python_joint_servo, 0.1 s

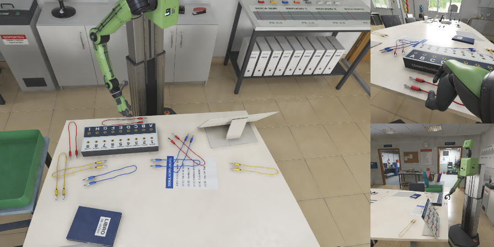R joints -44 24 77 11 68, 153 -316 53, 25 40 -88, 83 -56 -3, 13, tips 17 27 106, 17 67 108, 6 43 74, -10 40 66. Torso joints 911. Base. Camera 1166 -874 1358, -43 46 -77, 65 75 8
arm.servo_j([-0.766, 0.420, 1.338, 0.191, 1.184])
arm.gripper.move(0.013)
arm.move_thumb(0.017, 0.027, 0.106)
arm.move_index(0.017, 0.067, 0.108)
arm.move_middle(0.006, 0.043, 0.074)
arm.move_ring(-0.010, 0.040, 0.066)
torso.move(0.911)
base.move(0.000, 0.000, 0.000)

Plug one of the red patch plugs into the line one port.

arm.servo_j([-0.762, 0.418, 1.335, 0.187, 1.181])
arm.gripper.move(0.012)
arm.move_ring(-0.010, 0.040, 0.065)
